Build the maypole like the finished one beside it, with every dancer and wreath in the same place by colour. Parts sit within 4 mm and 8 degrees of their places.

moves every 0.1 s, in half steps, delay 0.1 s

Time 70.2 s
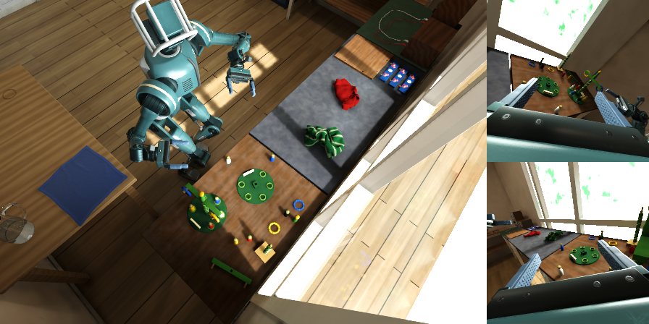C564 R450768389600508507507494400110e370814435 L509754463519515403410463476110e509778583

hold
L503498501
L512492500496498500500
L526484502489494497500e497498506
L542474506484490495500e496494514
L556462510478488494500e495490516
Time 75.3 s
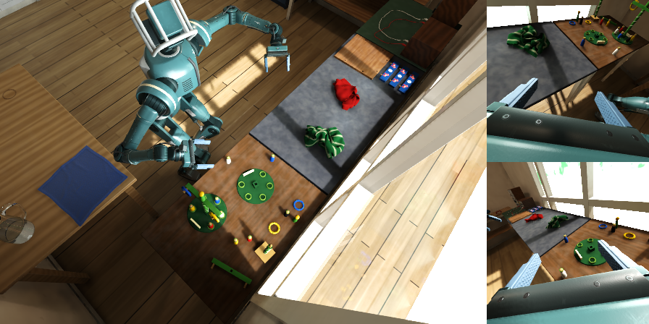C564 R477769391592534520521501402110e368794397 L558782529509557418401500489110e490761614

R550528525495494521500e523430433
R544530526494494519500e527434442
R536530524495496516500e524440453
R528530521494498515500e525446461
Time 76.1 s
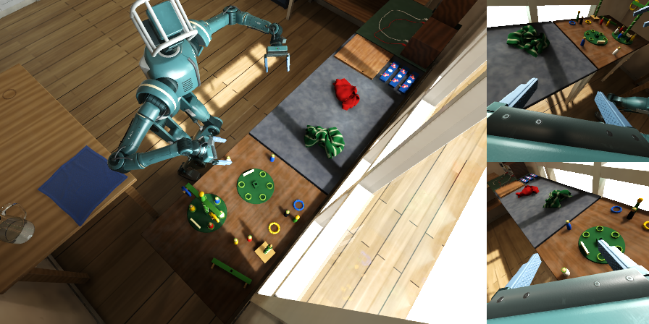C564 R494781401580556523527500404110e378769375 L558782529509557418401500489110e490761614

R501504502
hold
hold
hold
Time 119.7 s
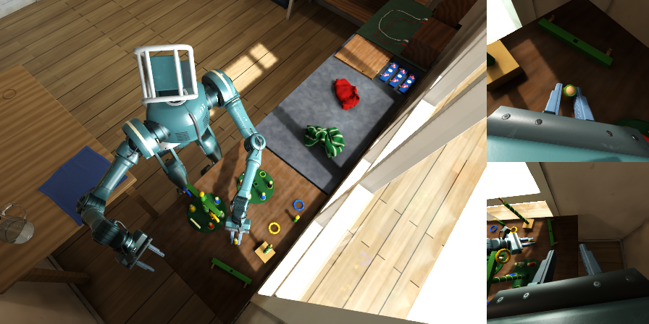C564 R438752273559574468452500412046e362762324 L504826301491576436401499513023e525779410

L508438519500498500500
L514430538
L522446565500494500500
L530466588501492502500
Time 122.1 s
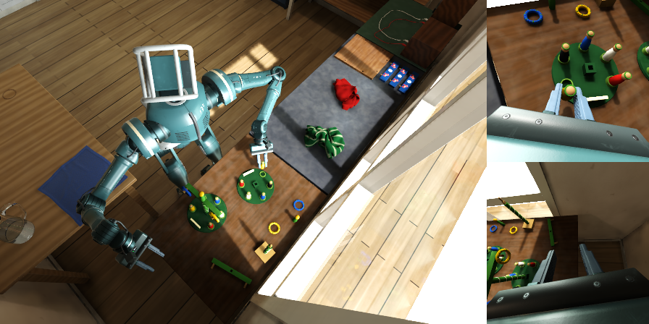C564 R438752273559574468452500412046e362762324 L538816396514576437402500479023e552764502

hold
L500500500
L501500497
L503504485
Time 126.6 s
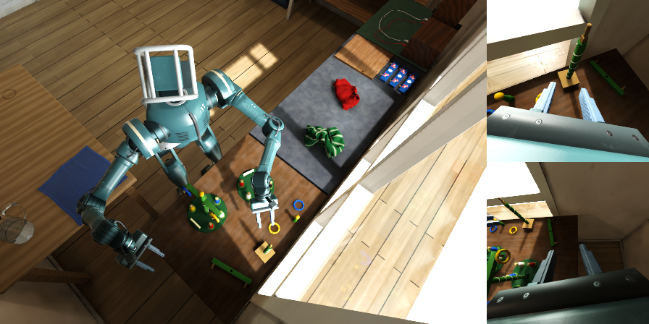C564 R438752273559574468452500412046e363762324 L537787312515572432402500478046e546764423

L503488448497500499500
L503490464
hold
hold
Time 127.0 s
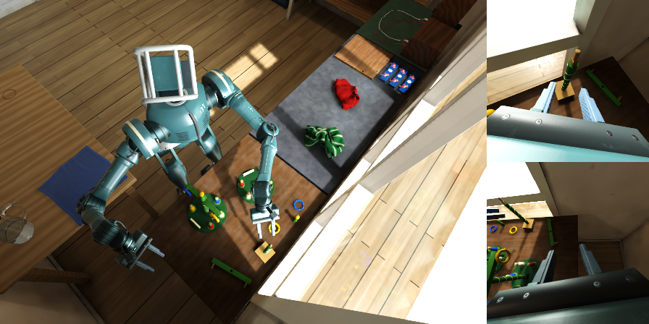C564 R438752273559574468452500412046e362762324 L537785302515571431402500479046e538760414

hold
hold
L503512485
L506524469
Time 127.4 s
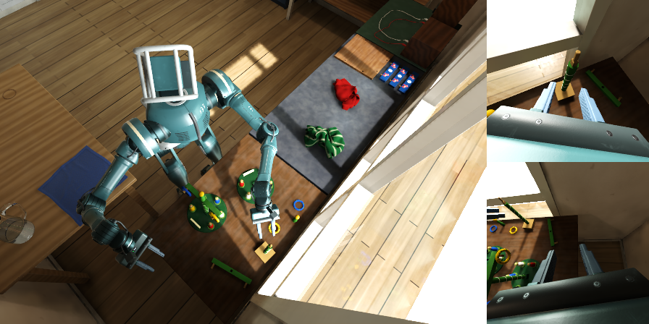C564 R438752273559574468452500412046e363762324 L537785302515571431402500479046e538760414

L507532459498500501500
L509532458
L509528466
L505522472
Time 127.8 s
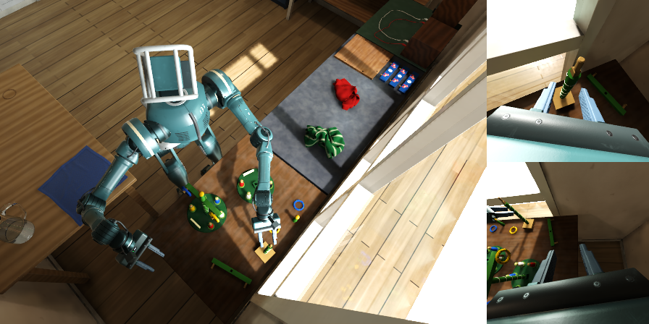C564 R438752273559574468452500412046e362762324 L539792294515571431402499479046e531761408

L505516477
L504512482498500501500
hold
hold
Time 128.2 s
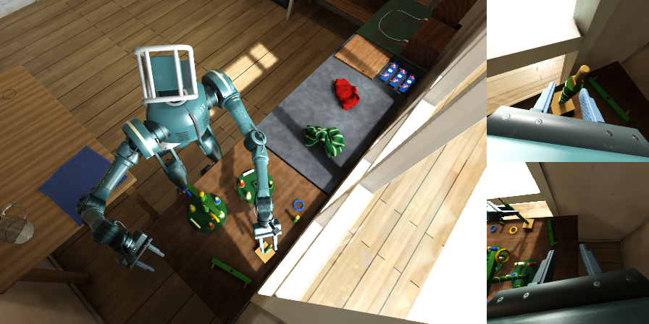C564 R438752273559574468452500412046e362762324 L540795289514570430402498479046e524760402

hold
hold
L500500500500500500460
L500500500500500500460
L500500500500500500460
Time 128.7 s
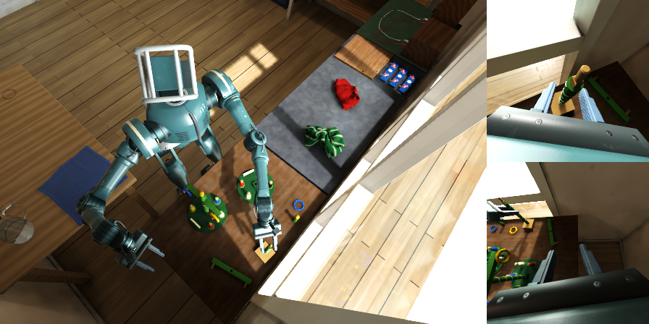C564 R438752273559574468452500412046e362762324 L540795289514570430402498479041e524760402

hold
hold
hold
L500498500
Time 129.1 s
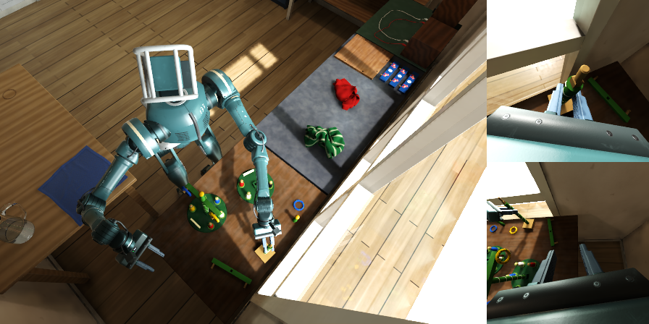C564 R438752273559574468452500412046e362762324 L540795289514570430402498479019e524760402

L500482500
L500462500
L499440503
L498426508
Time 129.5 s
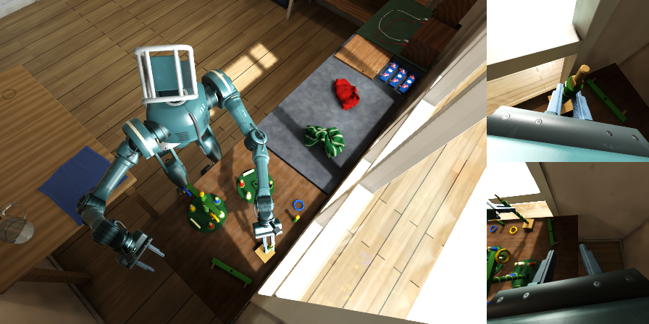C564 R438752273559574468452500412046e362762324 L540791289514570430402498479019e524758402

L491422525
L486426544
L481442561
L478460569
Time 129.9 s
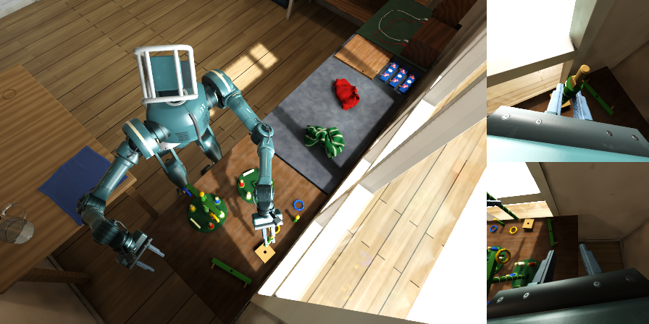C564 R438752273559574468452500412046e362762324 L538775295514570430402499479019e532753407

L480472563
L482476555
L486482544501500502500
L489486534
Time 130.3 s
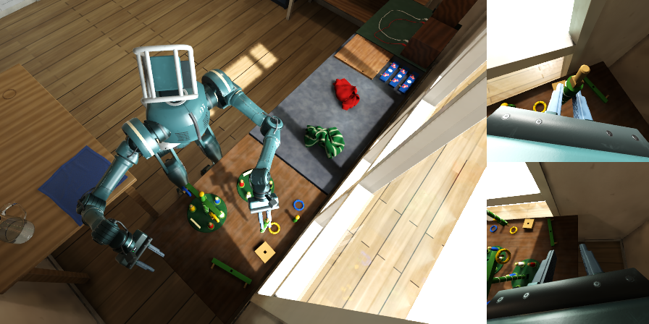C564 R438752273559574468452500412046e363762324 L533767310515570430402499479019e542753416

L494492519
hold
hold
hold
B500500501
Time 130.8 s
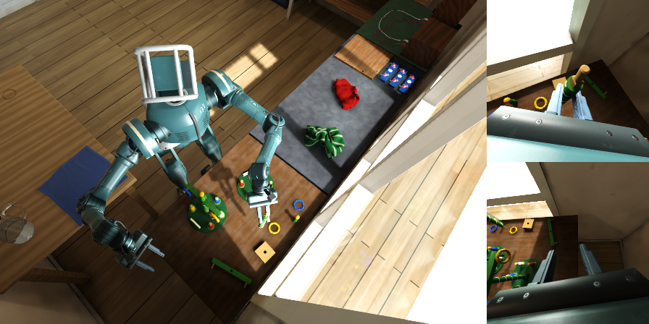C564 R438752273559574468452500412046e362762324 L532765313514570430402498479019e545752419

B500500508
B500500521
B501500535
B501499548
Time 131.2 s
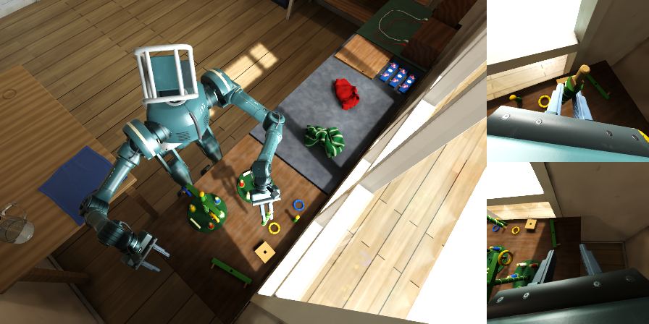C564 R445752274560574471456500410046e366762322 L537765317517570431403498474019e545752422

B501499559
B501499568
B502500572
B502500573
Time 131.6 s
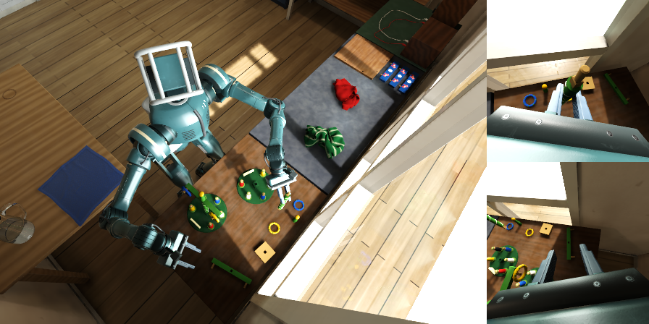C564 R471752277564574480470500404046e387762312 L555765335528570434408498460019e546752441

B501499570
B501499565
B501499555
B501500545
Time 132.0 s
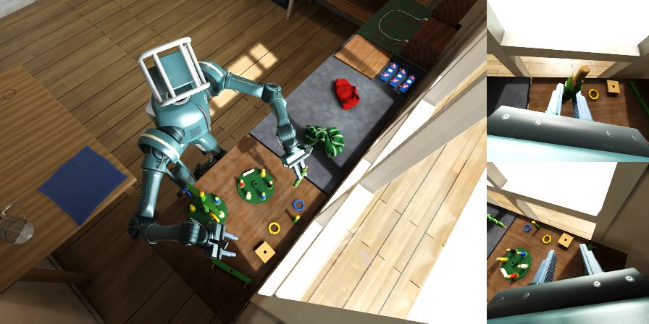C564 R508752289567574496493500400046e415762304 L576765365542570442420498440019e543752464

B501500532
B500500517
hold
hold
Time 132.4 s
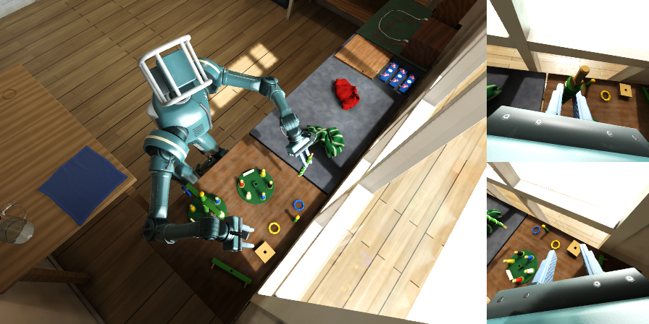C564 R520752296567575501502500400046e429762302 L582765377547570446426498433019e540752475

hold
hold
hold
hold
L481504499500506500500
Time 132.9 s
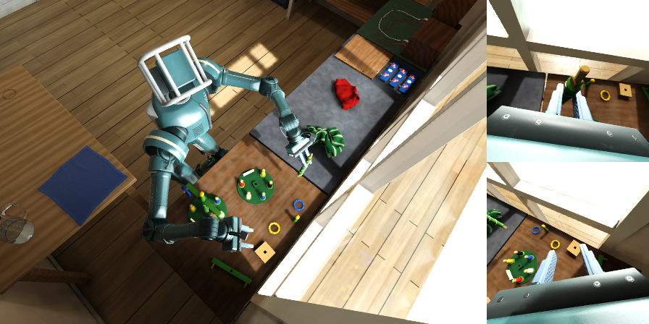C564 R519752296567574501501500400046e429762302 L582765377547570446425498433019e540752475

L457510496500514500500
L437514493500524500500
L425516493500532500500
L419516494502534499500
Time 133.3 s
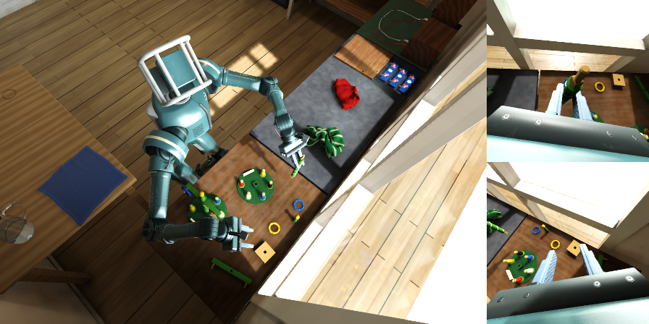C564 R520752296567574501501500400046e429762302 L572767376539570440417499444019e541755478

L421518493503534501500
L423518492501536502500
L422518495500536500500
L422516495500536500500
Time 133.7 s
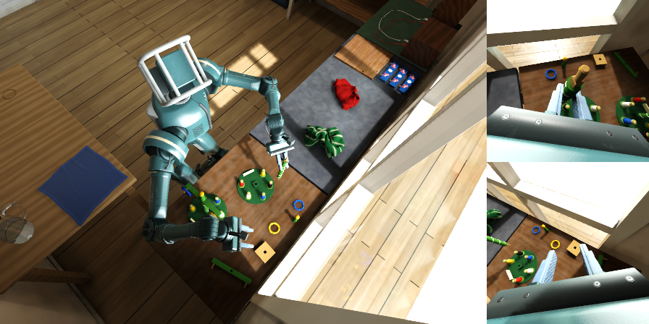C564 R520752296567574501501500400046e429762302 L554771374523570433406499467019e540759481

L419516494502536499500
L419520494502534499500
L423526497500532500500
L440534499501524502500
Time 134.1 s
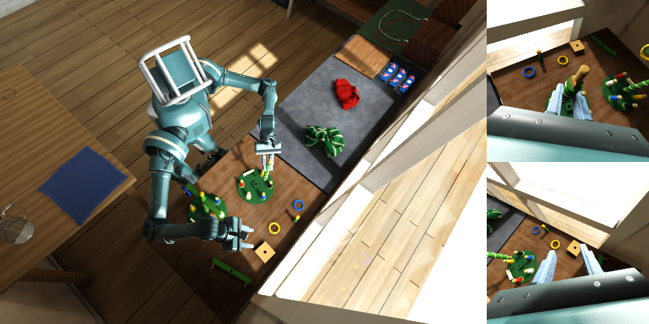C564 R520752296567574501501500400046e429762302 L539774373508571430401501490019e540762482

L461540499500514500500
L480540497500506500500
L495534498
L500520500
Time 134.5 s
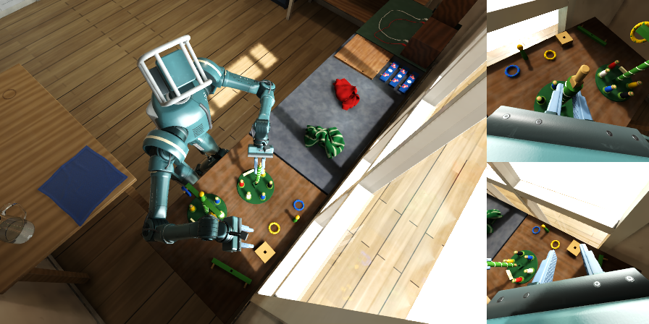C564 R520752296567574501501500400046e429762302 L529782373499571429400501502019e539768483

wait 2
L500500500
L498504501
L498508501498500501500
L498510501
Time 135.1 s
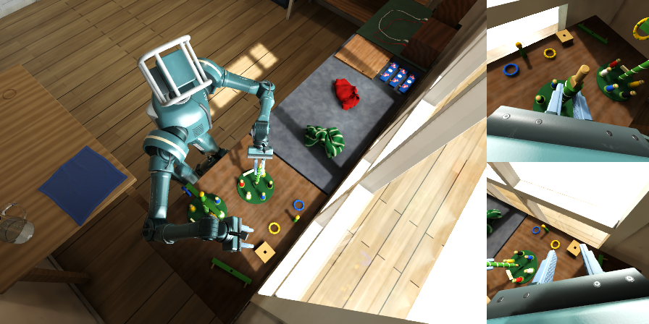C564 R520752296567574501501500400046e429762302 L529785373499571429400500502019e538769483

L498510501
L500510500
L500510500
L500512500
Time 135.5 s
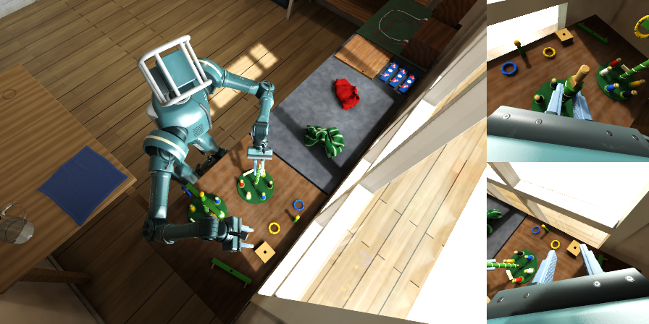C564 R520752296567574501501500400046e429762302 L529787373498570429400500502019e538771484

L500512500
L500512500
L500512500
L500510500
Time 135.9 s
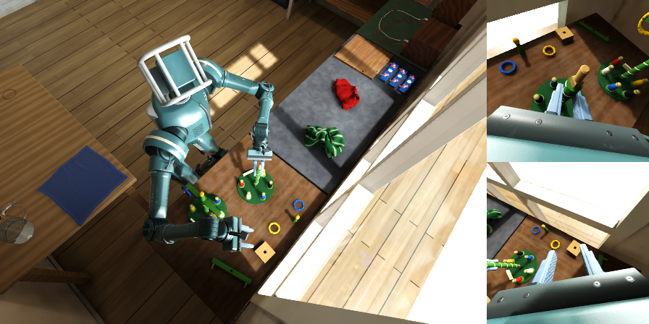C564 R520752296567574501501500400046e429762302 L529790373498570429400500502019e538772484

L500510500
L500510500
L500512500
L500512500
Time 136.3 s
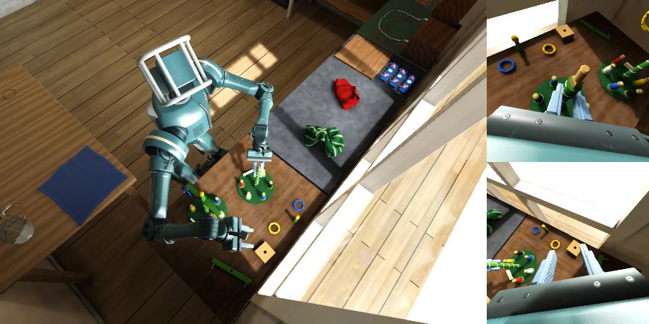C564 R520752296567574501501500400046e429762302 L529792373498570429400500502019e537773485

hold
hold
Re490492499
Re473474497
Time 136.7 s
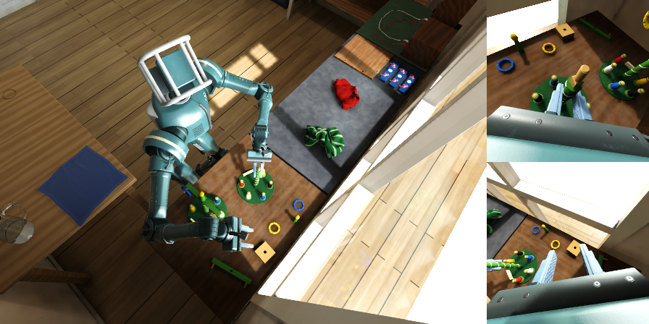C564 R519752296567574501501500400046e429762302 L529794373498570429400500502019e537774485

Re466462496
R499498498e469460497
Re474468498
Re477472499
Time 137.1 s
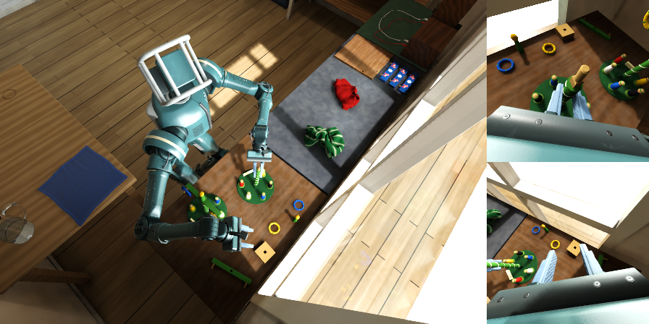C564 R520752296567575501501500400046e423755302 L529794373498570429400500502019e537774485

Re481474499
Re486478499
hold
Re488486502
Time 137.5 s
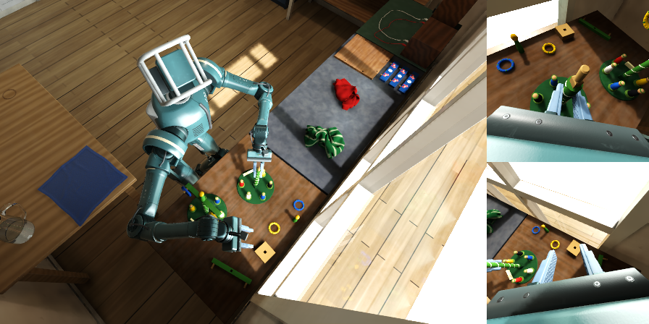C564 R520752296567575501501500400046e419750302 L529794373498570429400500502019e537774485

R499500498e488482502 Le502500499
Re486482503
hold
R500502500500500500500e492488502 Le500500500
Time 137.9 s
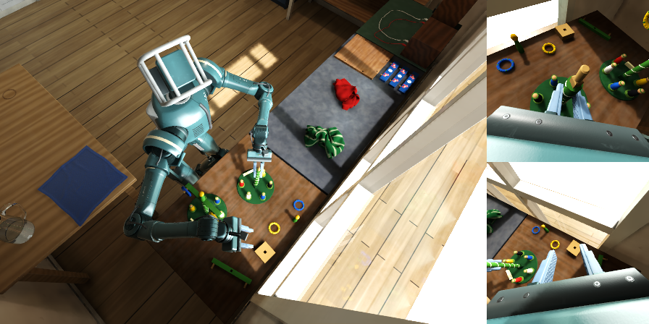C564 R519751296567574501502500400046e417747302 L529794373498570429400500502019e537774485

Re493488504
hold
Re496490502 Le500500500
hold
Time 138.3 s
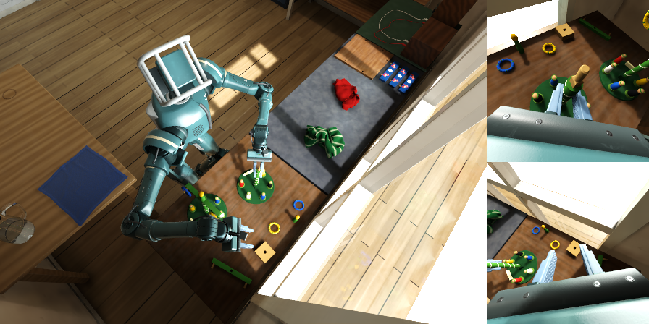C564 R519751296567574501501500400046e416745302 L529794373498570429400500502019e537774485

hold
Re496492502 Le500500500
hold
hold
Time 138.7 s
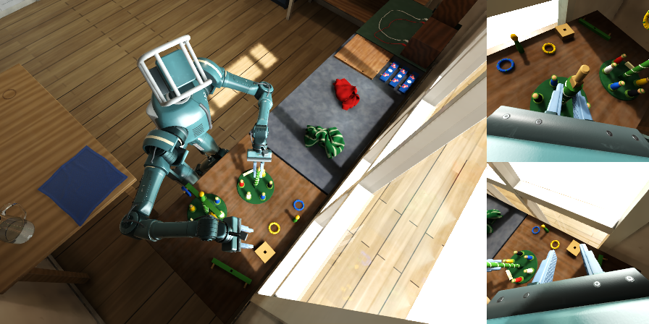C564 R520752296567574501502500400046e415743302 L529794373498570429400500502019e537774485

hold
hold
L500500500
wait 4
R495522491501504506500 L500500500500500500525
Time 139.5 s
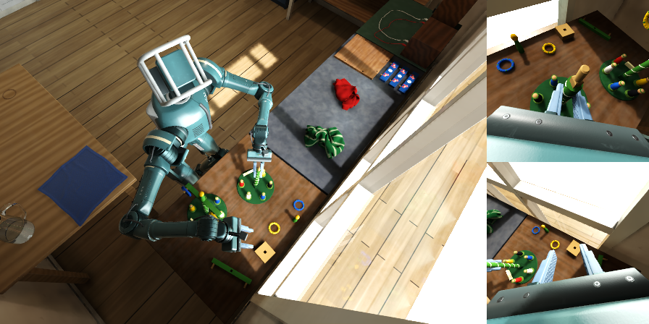C564 R519752296567574501501500400046e415743302 L529794373498570429400500502019e537774485

R488548482500510512500 L499498503
R480570472500514521500 L500482513
R476584470503516526500 L500464530
R476590468504520528500 L504446548
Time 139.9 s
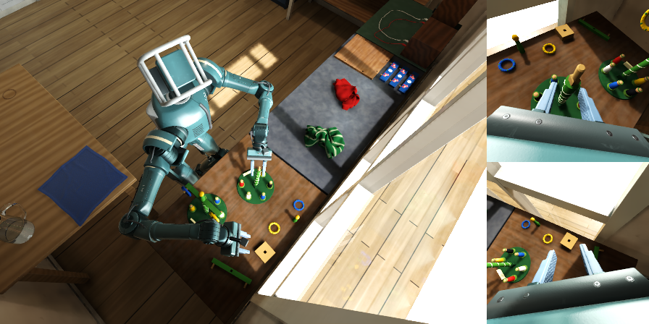C564 R517761292560580497495500400046e415744302 L529792374498570429400500502042e537773486

R475590466503520530500 L510432563502498499500
R474586469503520530500 L522436574502492499500
R475584471505522529500 L536446583501486502500
R475584471507522530500 L551458589501482502500
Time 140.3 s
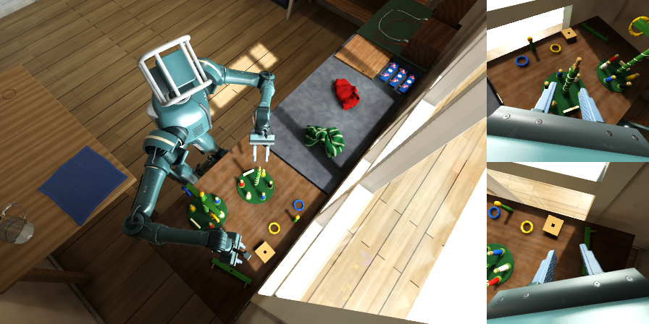C564 R511783284537592492478500402046e417745302 L532778390502570429400501498044e539767497

R475584471509520529500 L558468589503480501500
R474584469509520529500 L561472590503480501500
R475582471510520526500e538500499 L561472590502480499500
R478574476508516523500e537500500 L561474590502478499500
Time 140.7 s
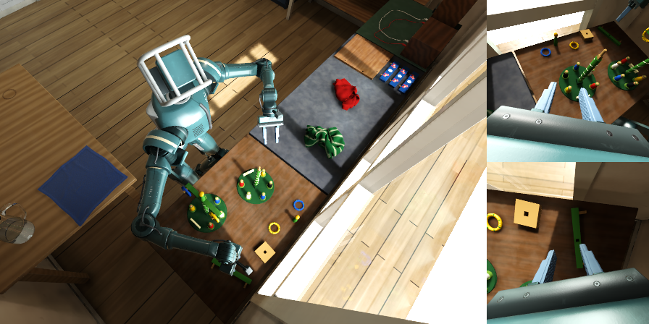C564 R506799278517598494465500406046e424746301 L543771407511571431401500485044e535762514

R480564479508514519500 L561474590503476501500
R483552482505510513500 L561472590503476501500
R488540486503508510500 L561472590503476501500
R494522494503504505500 L562474592503476501500
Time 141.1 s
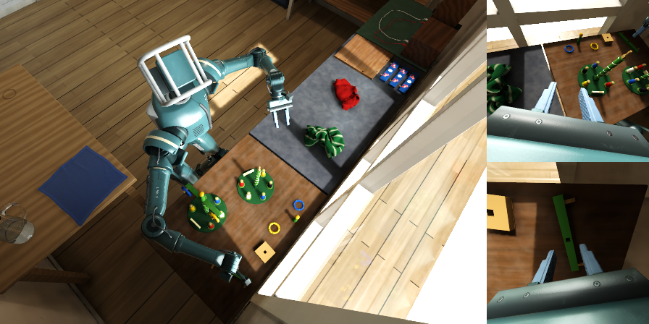C564 R502815273501600499454500411046e431747301 L558765430524572435406501466044e529758529

R499506498 L562474592501476502500
L560472593503478501500
L559472591502478499500
L557474587502478499500
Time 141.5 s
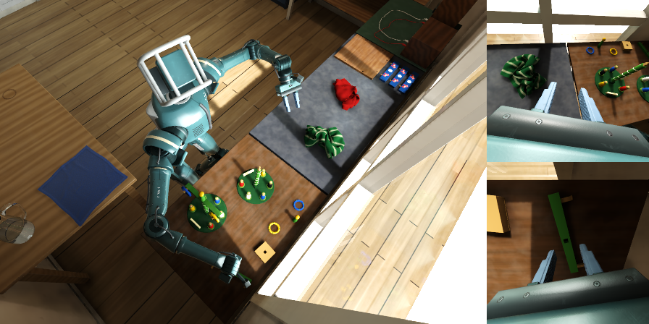C564 R501816272500600500453500412046e433748301 L571759450534574441413500450044e522755539

L555476584501480502500e480480522
L548478576501484502500
L543482566502486499500
L532486551502490499500
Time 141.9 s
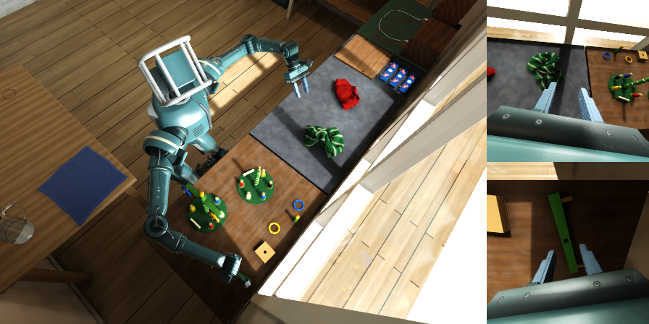C564 R501816272500600500453500412046e433748301 L583753467541574447421500439044e517752544

L526488538501492502500
L514492522
hold
L500500500
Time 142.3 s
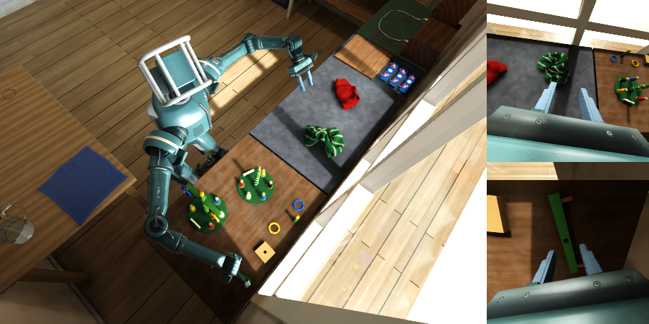C564 R501816272500600500453500412046e433748301 L587751474543575449424500435044e517751545

hold
R500504500
R502524499
R504546500502500499500
R505554502502498499500
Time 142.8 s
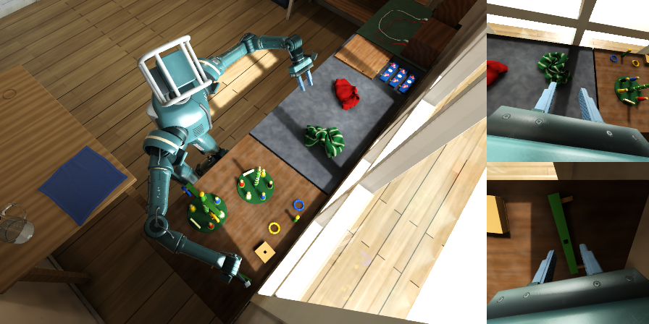C564 R501817272500600500453500412046e434749301 L587751474543575449424500435044e517751545

R504550503502498499500
R503540501
R502528499
R502514499
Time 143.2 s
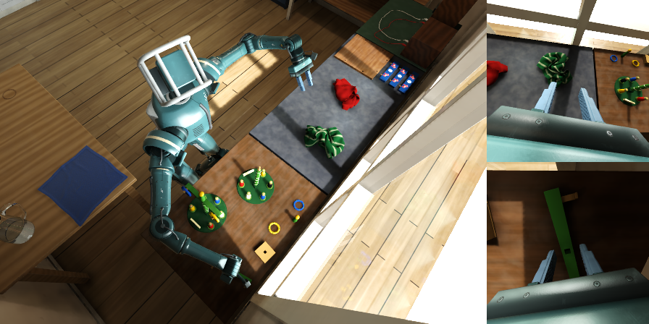C564 R502829273500600502454502411046e437752302 L587751474543575449424500435044e517751545

R500504500
hold
hold
R500500500502500499460
R500500500502500499460
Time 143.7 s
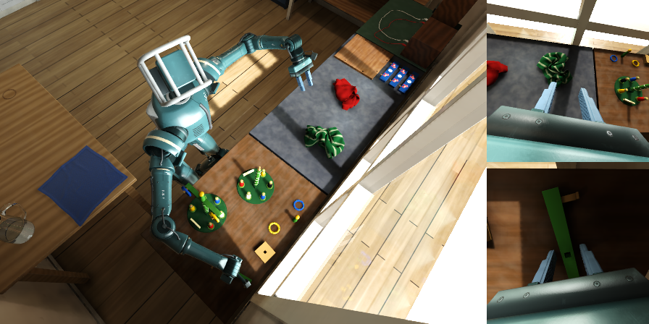C564 R503831273501600502454502411046e437752302 L587751474543575449424500435044e517751545

R500500500500500500460
hold
hold
hold
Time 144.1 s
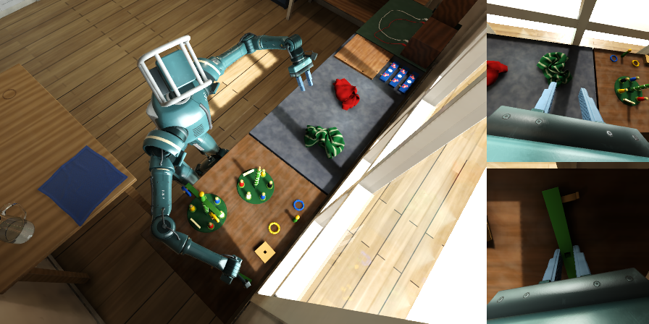C564 R503831273501600502454502411022e437752302 L587751474543575449424500435044e517751545

R500496500
R500482500
R500462500
R499438503
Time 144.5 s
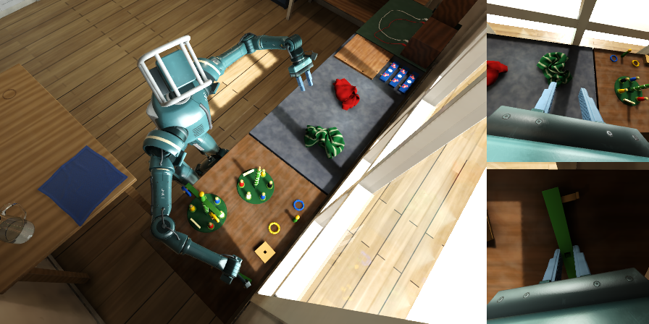C564 R503829273501600502454502411021e437752302 L587751474543575449424500435044e517751545

R497420504e482474496
R493410508e479472500
R492404511e481474499
R490406515
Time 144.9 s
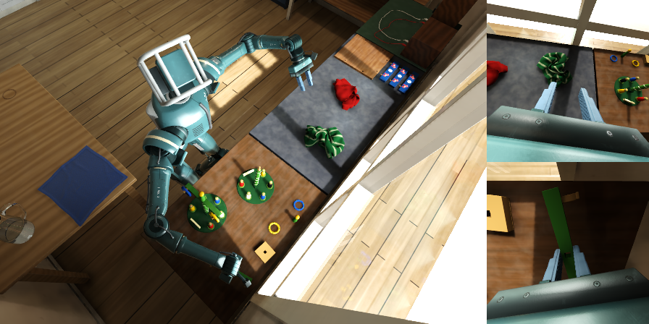C564 R502813273501600502454502411021e433747301 L587751474543575449424500435044e516750545

R491404516
R491404516
R491402516501502502500
R489404517
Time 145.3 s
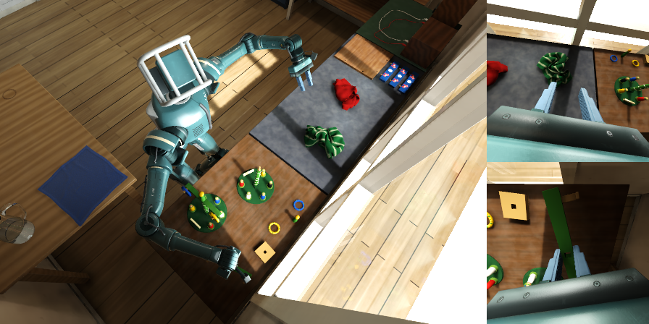C564 R500792277501600501454502411021e428743301 L587751474543575449424500435044e516750545

R491404516
R490408515
R492412514502500499500
R493426513
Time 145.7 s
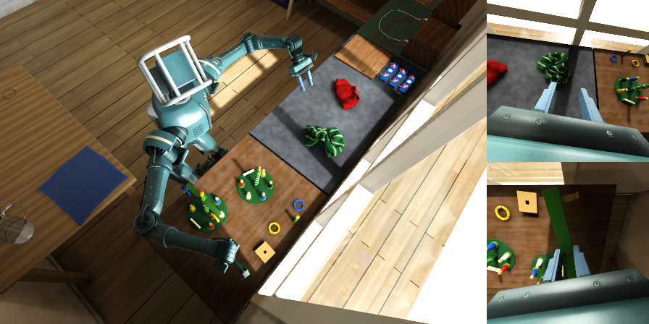C564 R497771280501600501454501411021e429739302 L587751474543575449424500435044e516750545

R492438511e511472503
R493450508e505472504
R497460506e503472505
R499478503e502482504
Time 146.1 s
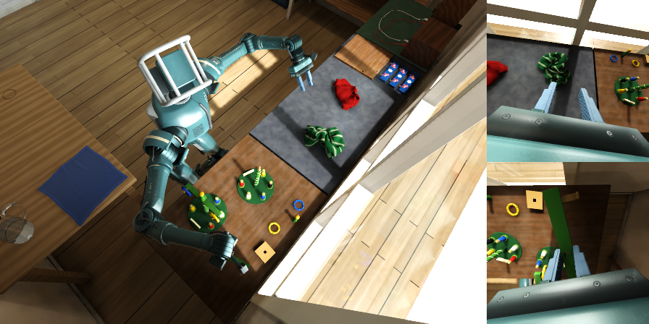C564 R496756282501600502454502411021e430733303 L587751474543575449424500435044e516750545

Re501494502
R500500500
hold
B499500500
